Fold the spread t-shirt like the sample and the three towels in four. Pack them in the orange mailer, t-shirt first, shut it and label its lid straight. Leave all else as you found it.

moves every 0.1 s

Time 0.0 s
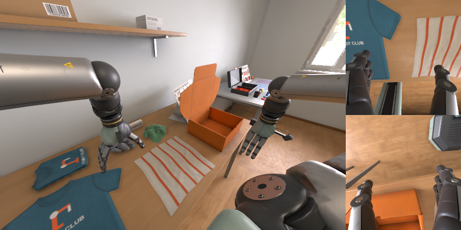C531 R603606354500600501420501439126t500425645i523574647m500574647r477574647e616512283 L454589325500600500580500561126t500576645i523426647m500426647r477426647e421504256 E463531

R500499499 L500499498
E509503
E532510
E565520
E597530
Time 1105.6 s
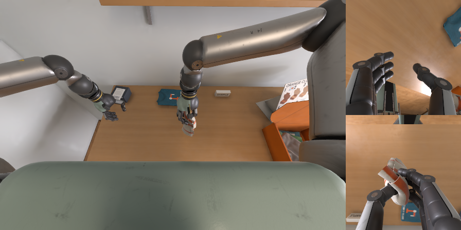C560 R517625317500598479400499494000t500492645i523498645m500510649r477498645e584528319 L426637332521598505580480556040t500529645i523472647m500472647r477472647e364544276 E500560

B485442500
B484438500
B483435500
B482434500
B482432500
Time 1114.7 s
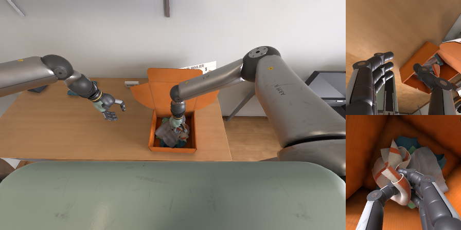C560 R508674325501600491413497451000t500492645i523498645m500510649r477498645e564556324 L426636332521598505580480556040t500529645i523472647m500472647r477472647e364544275 E500560

R487508499504502506500
R487508499504502506500
R487508500504503506500
R488506500503503506500
R489504500502503505500
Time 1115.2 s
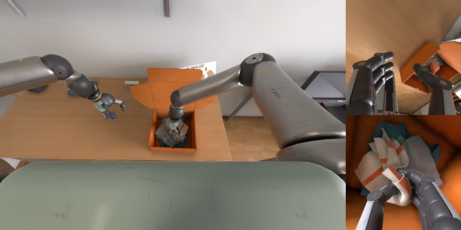C560 R500678325491600498411491455000t500492645i523498645m500510649r477498645e565561323 L426636332521598505580480556040t500529645i523472647m500472647r477472647e364544275 E500560

R491503500502502504500
R494502500501501503500
R498501499501501502500
hold
hold
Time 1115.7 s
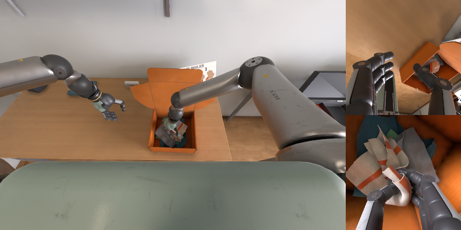C560 R497679325486599501411488457000t500492645i523498645m500510649r477498645e566563323 L426636332521598505580480556040t500529645i523472647m500472647r477472647e364544275 E500560

hold
hold
R500499499
hold
R500499499
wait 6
R504498499499499499500
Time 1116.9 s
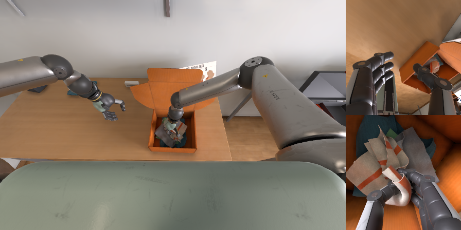C560 R497679325486599501411488457000t500492645i523498645m500510649r477498645e566563323 L426636332521598505580480556040t500529645i523472647m500472647r477472647e364544275 E500560

R508496498499498498500
R511494498499498497500
R513492498498498496500
R514490499498498495500e496487502
R516489498497498495500
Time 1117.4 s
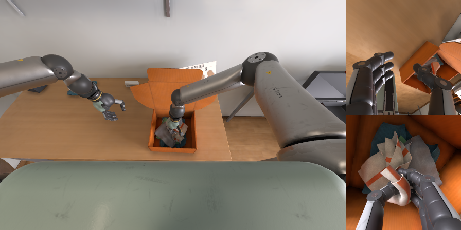C560 R502676325493600497412492454000t500492645i523498645m500510649r477498645e566559324 L426636332521598505580480556040t500529645i523472647m500472647r477472647e364544275 E500560

R515488498497498495500
R515487498497498496500
R514486499497498496500
R514485499497498495500
R513485499497498496500
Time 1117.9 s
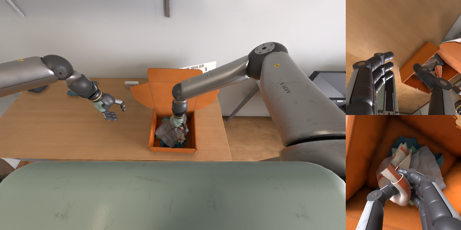C560 R509670324500600492413496451000t500492645i523498645m500510649r477498645e567553324 L426636332521598505580480556040t500529645i523472647m500472647r477472647e364544275 E500560

R513485499497499497500
R513484500497500496500
R512483500498500496500
R510484499498500497500
R509483499497500497500
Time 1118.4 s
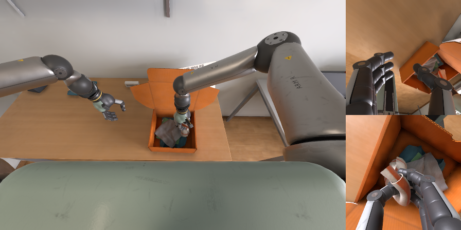C560 R516662325507599487413499450000t500492645i523498645m500510649r477498645e570546324 L426636332521598505580480556040t500529645i523472647m500472647r477472647e364544275 E500560

R507482498
R506482499499500499500
R506482498499500499500e503486499
R505481497498500499500
R504482498
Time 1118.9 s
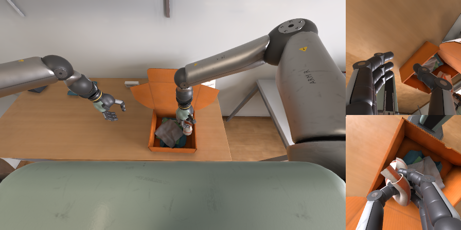C560 R519651324510598483413500450000t500492645i523498645m500510649r477498645e572540323 L426637332521598505580480556040t500529645i523472647m500472647r477472647e364544275 E500560

R503484497
R502487498499500499500
R501491498
R501495498
hold
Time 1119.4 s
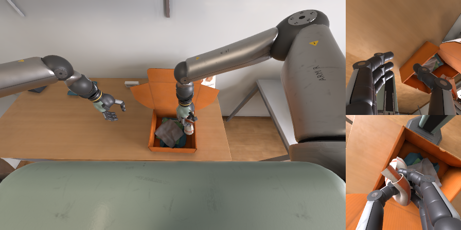C560 R519646323511598482413500450000t500492645i523498645m500510649r477498645e573536323 L426637332521598505580480556040t500529645i523472647m500472647r477472647e364544275 E500560

hold
hold
hold
hold
hold
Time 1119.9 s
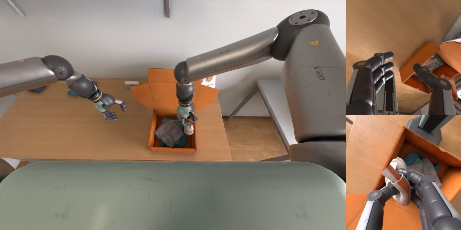C560 R519646323511598482413500450000t500492645i523498645m500510649r477498645e573536323 L426637332521598505580480556040t500529645i523472647m500472647r477472647e364544275 E500560

hold
R501499499
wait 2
R500499499500497500500
R500498499500494500500
R499498498500491500500
R498497498500488501500
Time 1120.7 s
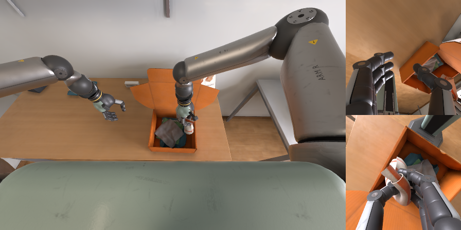C560 R519645323512598483418500443000t500492645i523498645m500510649r477498645e571535323 L426637332521598505580480556040t500529645i523472647m500472647r477472647e364544275 E500560

R497497498500485500500
R497497498500484500500
R497497498500484500500e486492500
R497497498501484500500
R496497497500484500500
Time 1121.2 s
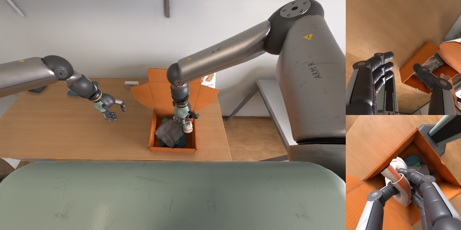C560 R517644323516598486435500424000t500492645i523498645m500510649r477498645e565532323 L426637332521598505580480556040t500529645i523472647m500472647r477472647e364544275 E500560

R497497498500484500500
R497497499500484500500
R497497498500484500500
R496497498500484501500
R496497498500483501500
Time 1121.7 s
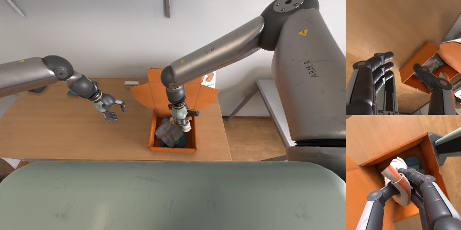C560 R514643323519598492465500406000t500492645i523498645m500510649r477498645e560529322 L426637332521598505580480556040t500529645i523472647m500472647r477472647e364544275 E500560

R496498498500483500500
R496498498500484500500e488494498
R495498498500484500500e489493498
R495498498500484500500e489494498
R496498498501484500500
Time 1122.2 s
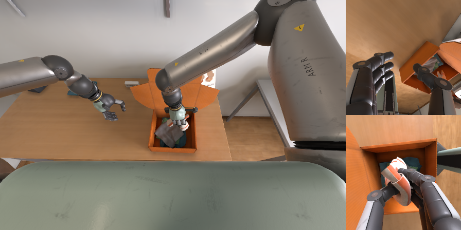C560 R511642322521598499496500400000t500492645i523498645m500510649r477498645e554526321 L426637332521598505580480556040t500529645i523472647m500472647r477472647e364544276 E500560

R496498498501484500500
R495498497500484500500
R495499498500484500500
R495499498500484501500
R494498498500484501500
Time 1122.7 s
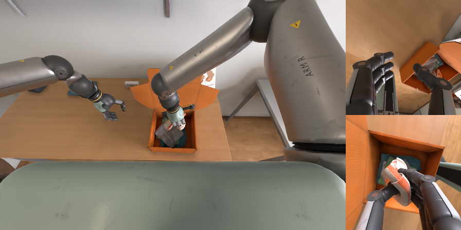C560 R508641322520598505526500403000t500492645i523498645m500510649r477498645e550523320 L426637332521598505580480556040t500529645i523472647m500472647r477472647e364544276 E500560

R494498498500484500500
R495499498500484500500
R494499498500484500500
R494498498500484500500e491494496
R494498498500484500500e492493496
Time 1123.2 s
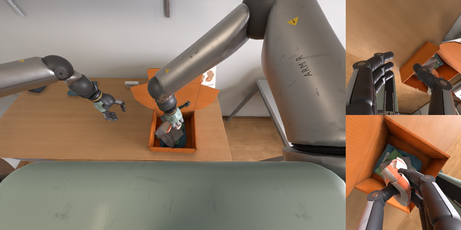C560 R504641322518598511554500416000t500492645i523498645m500510649r477498645e545520319 L426637332521598505580480556040t500529645i523472647m500472647r477472647e364544276 E500560

R494499499500484501500
R494499499500484501500
R494499499500484500500
R494499499500484500500
R494499499500484500500
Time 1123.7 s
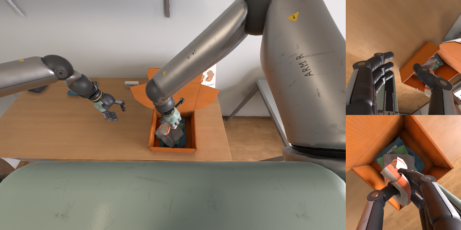C560 R500640322514598516575500434000t500492645i523498645m500510649r477498645e543518318 L426636332521598505580480556040t500529645i523472647m500472647r477472647e364544276 E500560

R494499499500484500500
R494499499500484501500
R494500499500484501500
R494500500500484500500
R493500500500483500500e499502501
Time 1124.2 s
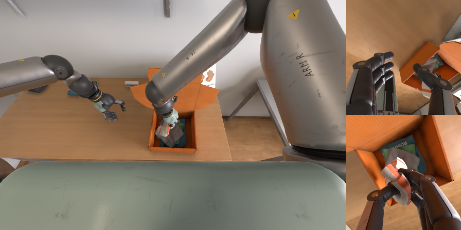C560 R496641322508598519592500460000t500492645i523498645m500510649r477498645e541517317 L426637332521598505580480556040t500529645i523472647m500472647r477472647e364544276 E500560

R493500501500483500500e504507504
R494501501500484501500e504507503
R494501501500484501500e501503501
R494501500500484500500
R493502500500484500500
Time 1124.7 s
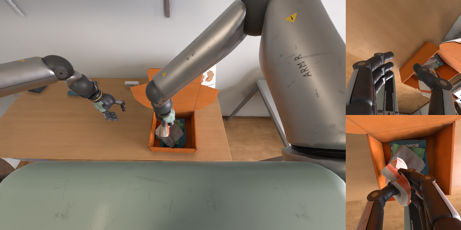C560 R491642323502598520600500494000t500493645i523498645m500510649r477498645e542519318 L426637332521598505580480556040t500529645i523472647m500472647r477472647e364544276 E500560

R493502500500484500500
R493502501500484501500
R493502502500484501500e504506503
R494502501500484501500e507512505
R494502501500485500500e505510504
